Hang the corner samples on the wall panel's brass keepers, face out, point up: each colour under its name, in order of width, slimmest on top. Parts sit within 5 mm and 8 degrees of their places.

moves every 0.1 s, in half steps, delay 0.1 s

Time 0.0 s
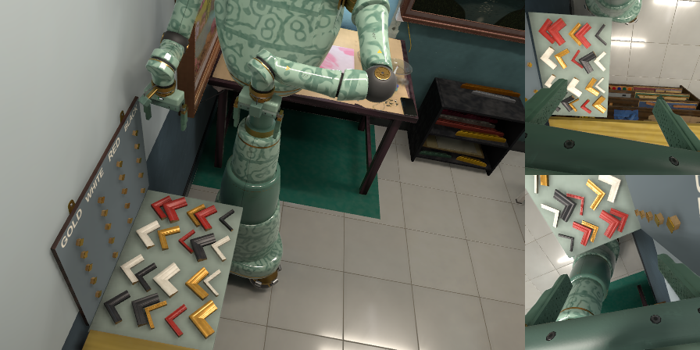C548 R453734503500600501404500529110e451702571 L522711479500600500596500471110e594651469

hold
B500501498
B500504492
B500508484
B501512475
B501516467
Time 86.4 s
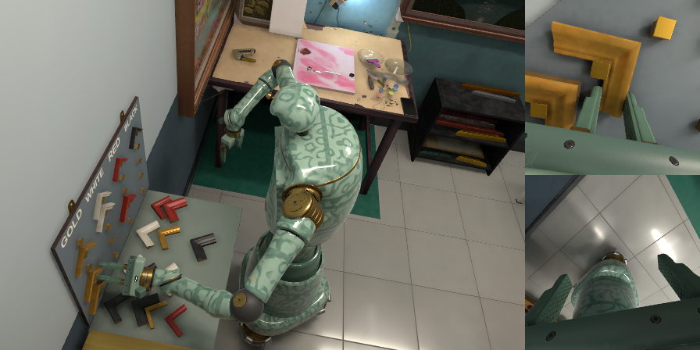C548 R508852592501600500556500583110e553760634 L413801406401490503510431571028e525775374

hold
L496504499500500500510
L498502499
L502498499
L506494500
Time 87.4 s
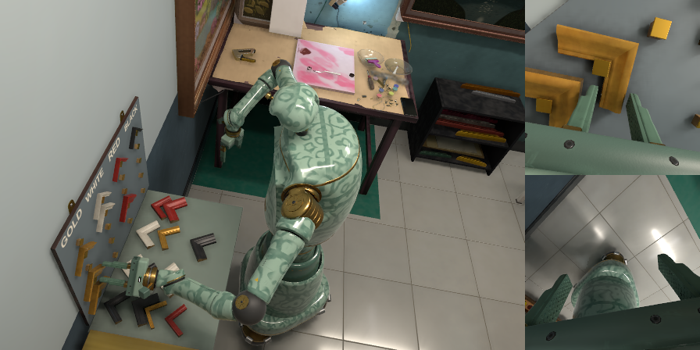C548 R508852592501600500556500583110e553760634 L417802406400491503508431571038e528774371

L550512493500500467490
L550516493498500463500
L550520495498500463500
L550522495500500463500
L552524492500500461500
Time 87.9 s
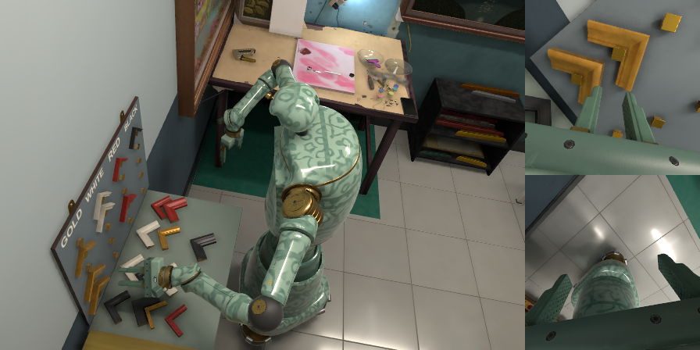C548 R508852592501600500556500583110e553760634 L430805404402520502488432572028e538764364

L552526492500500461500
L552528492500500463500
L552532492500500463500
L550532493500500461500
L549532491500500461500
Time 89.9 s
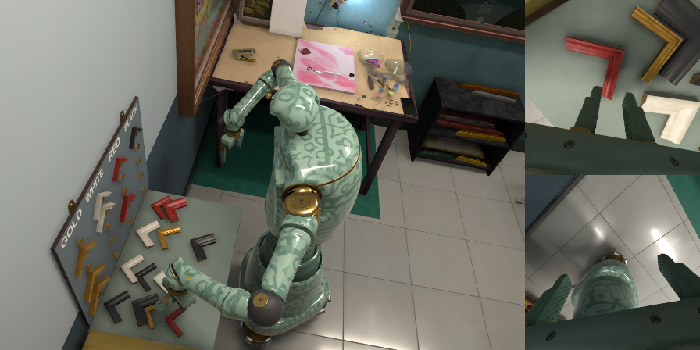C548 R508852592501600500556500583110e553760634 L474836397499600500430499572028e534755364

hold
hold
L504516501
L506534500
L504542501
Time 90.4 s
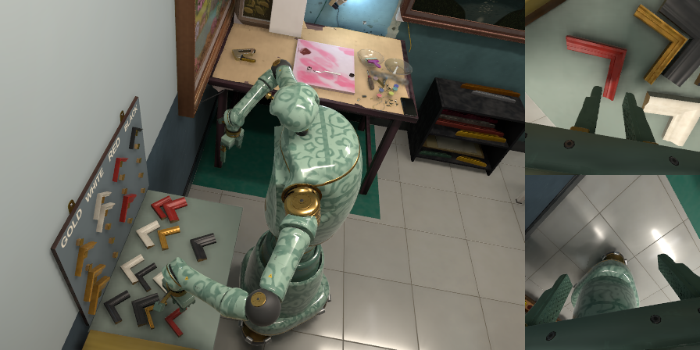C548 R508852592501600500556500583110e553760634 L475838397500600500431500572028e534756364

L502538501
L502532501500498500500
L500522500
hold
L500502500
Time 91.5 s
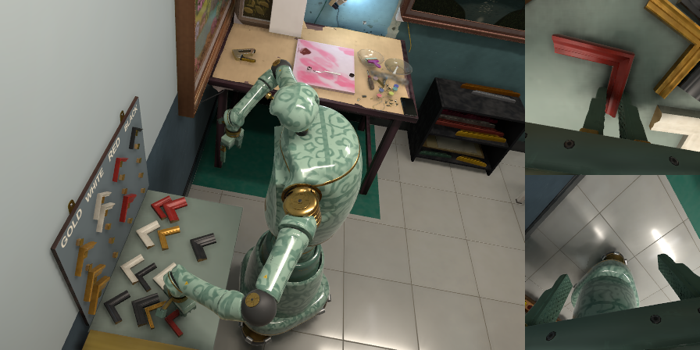C548 R508852592501600500556500583110e553760634 L475847397500600500430500571016e532759365

L502496499
L502488499
L500474500499500504500
L497462503501502510500
L490450511501502520500
L483442523502502531500
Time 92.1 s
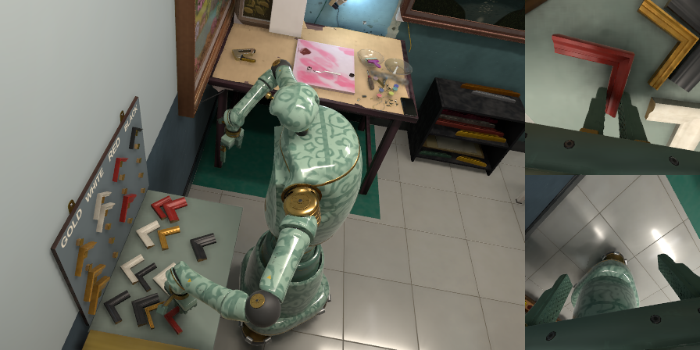C548 R508852592501600500556500583110e553760634 L475841398495600500431496572016e535757364

L475434538503502536500
L468428552504502538500
L463426564502502539500
L461424570502502539500
L458424575504502538500e477492506
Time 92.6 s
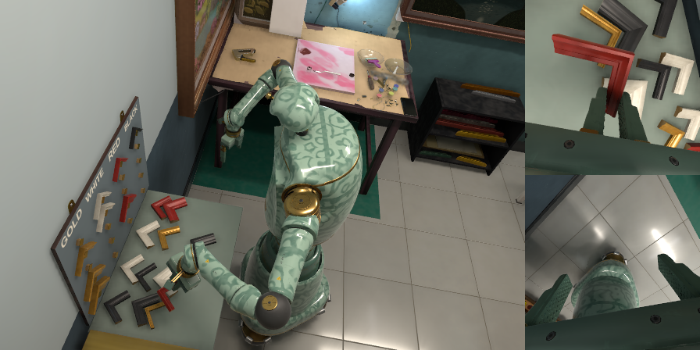C548 R508852592501600500556500583110e553760634 L466820413458591503439470573016e540754362

L457424580504502538500
L457424580502504539500
L458426582502504539500
L455428580504502538500
L456428582504502540500
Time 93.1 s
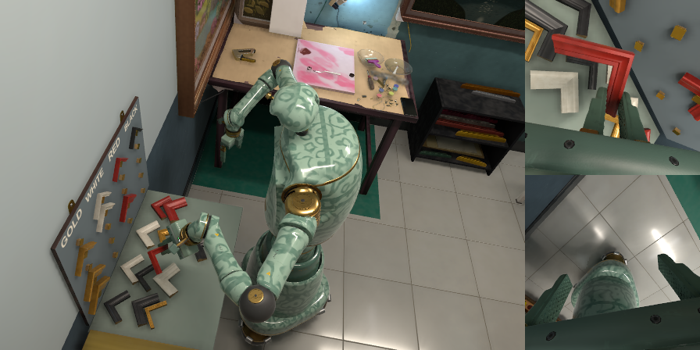C548 R508852592501600500556500583110e553760634 L455802432432573506453450573016e531753365

L456428582503502541500
L456426582502502539500
L456428582502502539500e429510554
L456428582503504541500e434508557
L457428580503504541500e439510560
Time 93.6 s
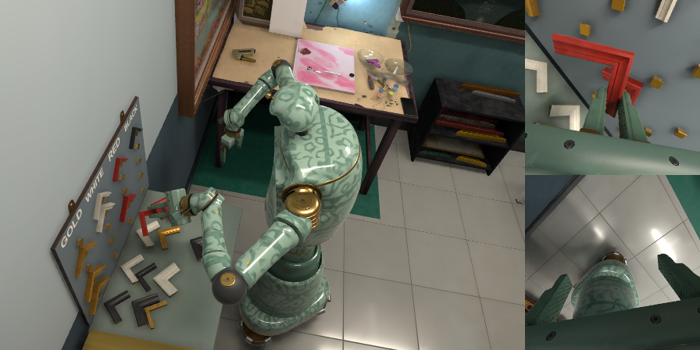C548 R508852592501600500556500583110e553760634 L442781457409541510478434572016e509757381

L458430575502502539500e444510562
L459432571504502538500
L463438562504504540500
L469454546503502536500
L474472528501502527500
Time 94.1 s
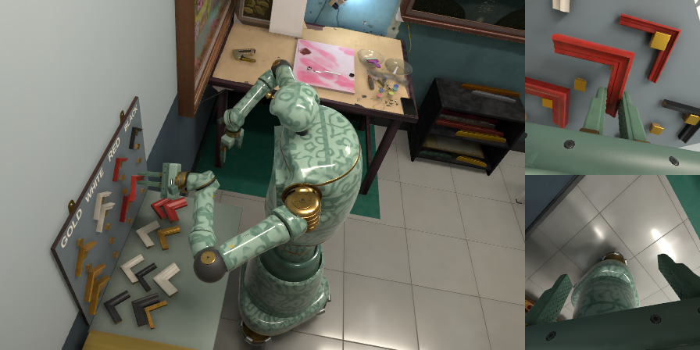C548 R508852592501600500556500583110e553760634 L432765473401510513502429571016e498759393

L483486513500502516500
L493494504
L498500501501500502500
hold
hold
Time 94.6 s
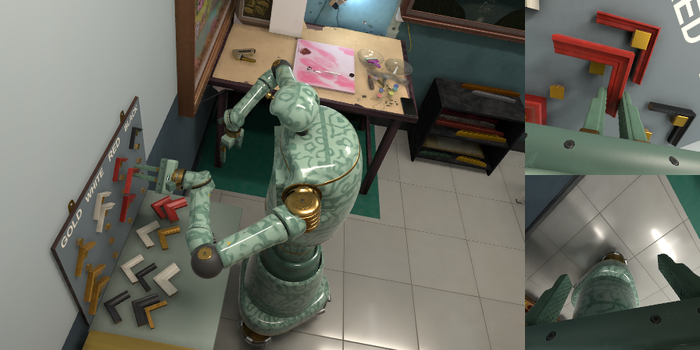C548 R508852592501600500556500583110e553760634 L429763476401500514510429570016e496761397

L481502499
L462506498498498501500
L459506501
L470504504e490488511
L484504502e494492508
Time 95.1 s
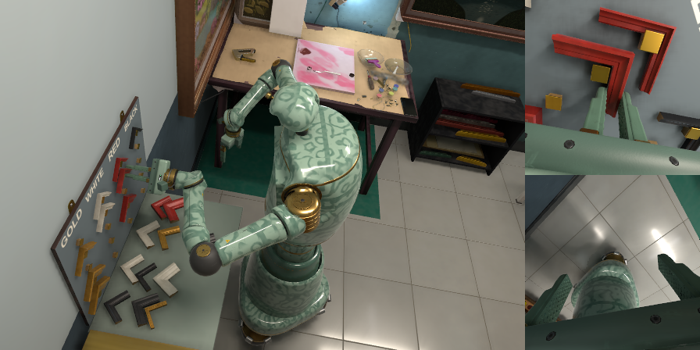C548 R508852592501600500556500583110e553760634 L421764477401500513509430571016e495759399

L496508499
L498512499
L498514499
hold
hold
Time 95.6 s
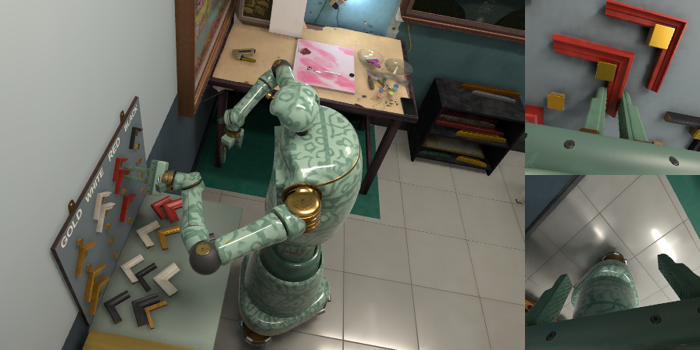C548 R508852592501600500556500583110e553760634 L421766477401499513510430571016e495760400

L498504499501500498500
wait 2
L499502498500500500510
L499502498500500500509
L502498499
L504496501500500500500
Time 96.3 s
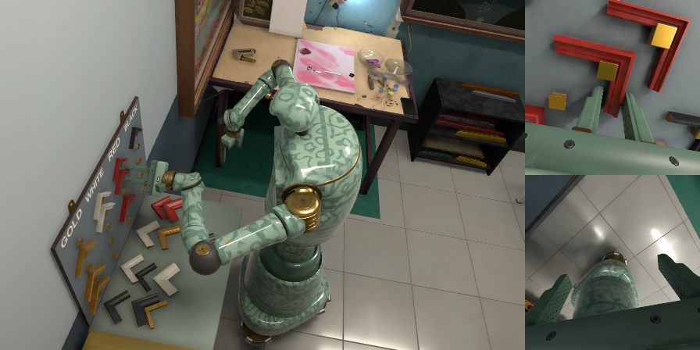C548 R508852592501600500556500583110e553760634 L421766476401499513509430571025e495760399

L510498499
L520498497
L534500495498500494500
L546504494496502486500
L552514494493504475500
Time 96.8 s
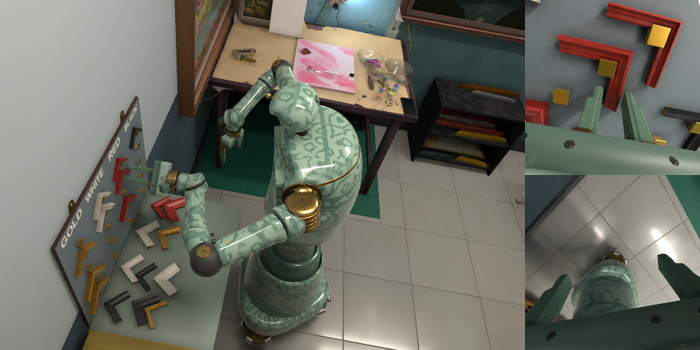C548 R508852592501600500556500583110e553760634 L425766476401501513508430571025e496761398

L557524495491504467522e506482484
L559534497490504463500
L561544494492504461500
L562552494492504461500
L567560495490504461500
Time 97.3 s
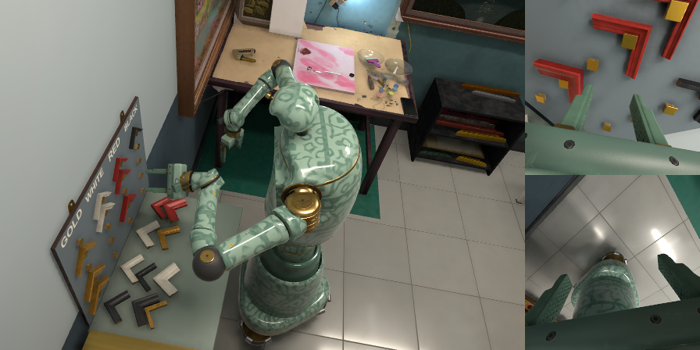C548 R508852592501600500556500583110e553760634 L442775474407534515490436576047e498758393

L567568495490504461500
L569574494492504461500
L569578494492502461500
L569580496490502461500
L569580496490504461500
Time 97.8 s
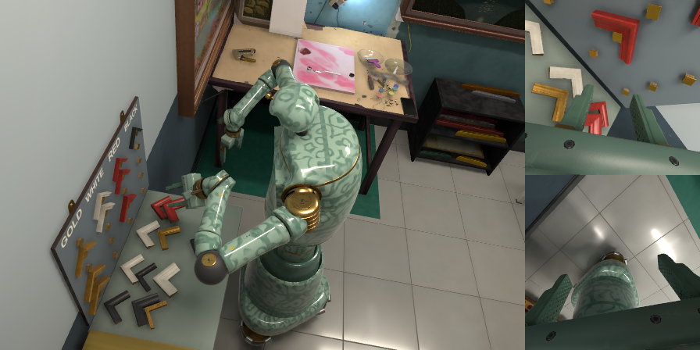C548 R508852592501600500556500583110e553760634 L460794473425564514472450582047e499761393

L569582494492504461500
L566580493492504461500
L564578493492504461500
L561574496492504461500
L559572495492504461500
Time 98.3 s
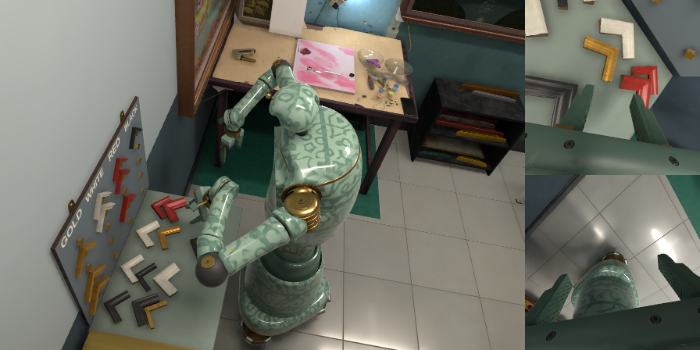C548 R508852592501600500556500583110e553760634 L476813471449586510462467586047e500765393

L554566494490504461500
L550560495490504461500
L545550496492504461500
L538544494492504463500
L526534495494504470500
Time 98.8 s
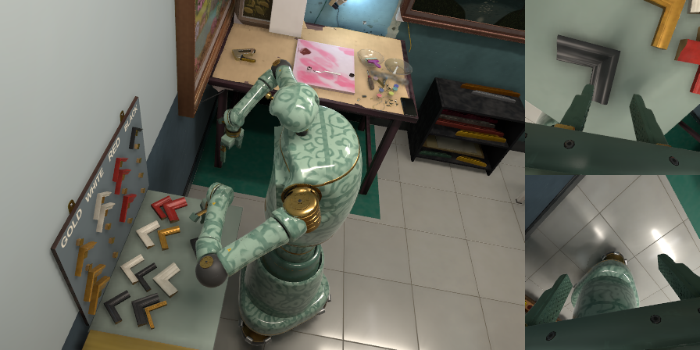C548 R508852592501600500556500583110e553760634 L489831470483598503457489590047e500770396

L514524498496502478500
L506512500497502488500
hold
L500500500500500500500
hold
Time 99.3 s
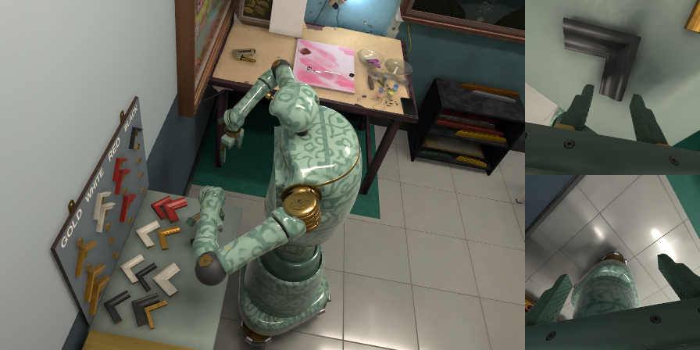C548 R508852592501600500556500583110e553760634 L493836469500600500458500591047e499772398

L500502500
L502512501
L502524501
L502534501
L502538499
L502532499
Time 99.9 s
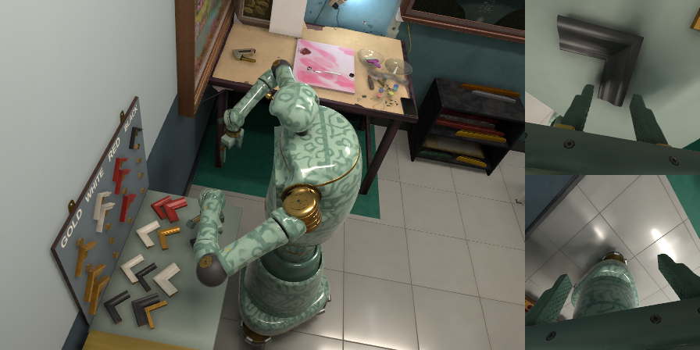C548 R508852592501600500556500583110e553760634 L493841470500600500458500591047e500775398

L500522500
hold
hold
hold
L502500499500500500460
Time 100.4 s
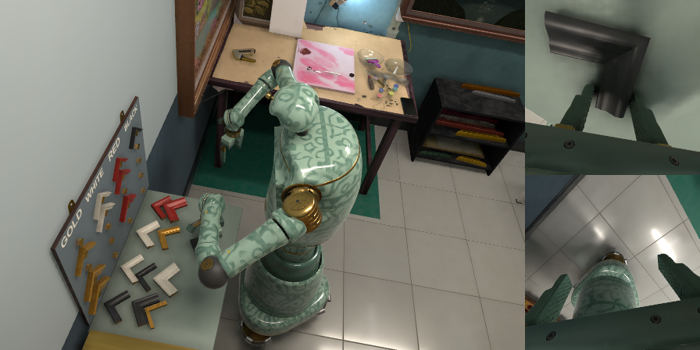C548 R508852592501600500556500583110e553760634 L493846470500600500458500591047e501778399

L502500499500500500460
L500500500500500500464
L500500500
L500496500
L500488500
L498474501501500504500
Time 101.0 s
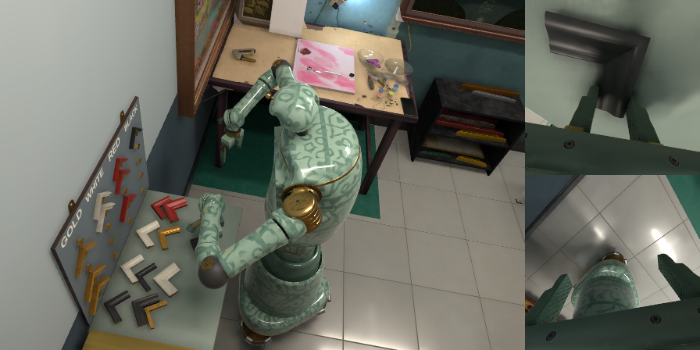C548 R508852592501600500556500583110e553760634 L493845470500600500458500591035e501778399

L496460501503500510500
L491454506505498517500
L483456513507496527500
L472460518507496535500
L463466524508496539500
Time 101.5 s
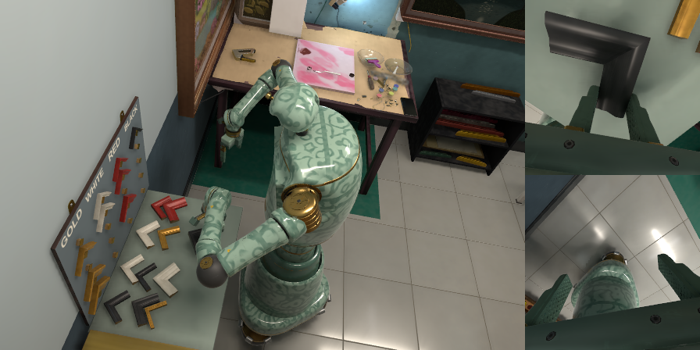C548 R508852592501600500556500583110e553760634 L490835472480598505457487590035e500773397

L457470532510496539500
L452474538510496539500
L447478543510494539500
L443480544510494537500
L438482547510496537500
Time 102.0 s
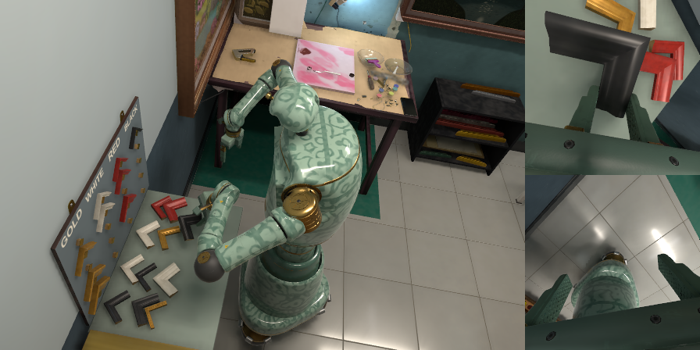C548 R508852592501600500556500583110e553760634 L478829481451586511461467586035e498776402

L437484550508496539500
L435488552508496539500
L435488552508496539500
L435488550510496539500
L435490550510496539500
